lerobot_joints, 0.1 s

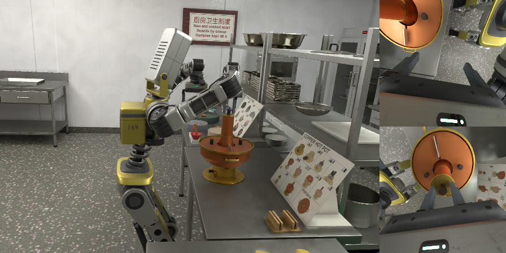R joints 121 6 -92 77 -59 98 -11, 405 34 349, -1 -1 -100, 99 -12 -1, 36. L joints 127 44 -81 126 -47 100 -8, 253 133 353, -1 0 -100, -99 11 1, 110. Torso joints 402. Base. Camera -99 -1443 690, 20 94 -27, 98 -19 5
{"right_j1.pos": 121.4, "right_j2.pos": 5.6, "right_j3.pos": -92.5, "right_j4.pos": 76.9, "right_j5.pos": -59.2, "right_j6.pos": 97.9, "right_j7.pos": -10.5, "right_grip.pos": 32, "left_j1.pos": 127.2, "left_j2.pos": 43.5, "left_j3.pos": -81.2, "left_j4.pos": 125.6, "left_j5.pos": -46.9, "left_j6.pos": 100.4, "left_j7.pos": -8.1, "left_grip.pos": 100, "t1.pos": 401.8, "forward.pos": 0.0, "left.pos": 0.0, "turn_left.pos": 0.0}

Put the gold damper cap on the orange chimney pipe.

{"right_j1.pos": 123.0, "right_j2.pos": 5.5, "right_j3.pos": -91.3, "right_j4.pos": 74.5, "right_j5.pos": -58.2, "right_j6.pos": 100.5, "right_j7.pos": -11.7, "right_grip.pos": 32, "left_j1.pos": 127.3, "left_j2.pos": 43.5, "left_j3.pos": -81.2, "left_j4.pos": 125.6, "left_j5.pos": -46.9, "left_j6.pos": 100.4, "left_j7.pos": -8.0, "left_grip.pos": 100, "t1.pos": 401.9, "forward.pos": 0.0, "left.pos": 0.0, "turn_left.pos": 0.0}
